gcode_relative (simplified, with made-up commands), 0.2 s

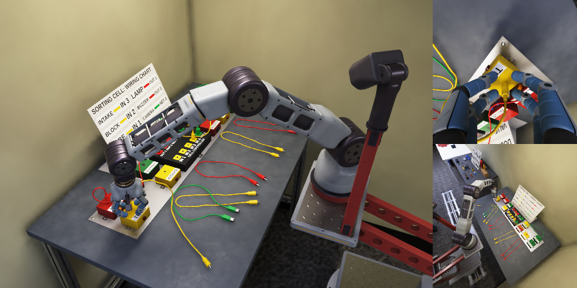R 879 415 73, 16 -14 -98, 75 66 3, 23, tips 18 -20 147, 18 19 146, -18 20 147, -18 -20 147. Base. Camera 270 1028 930, 35 -72 -60, -91 -42 -2

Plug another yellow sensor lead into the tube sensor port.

G91 G1 X-0.1 Y-0.1 Z9.3 A0.0 B0.0 C0.0 S23.0
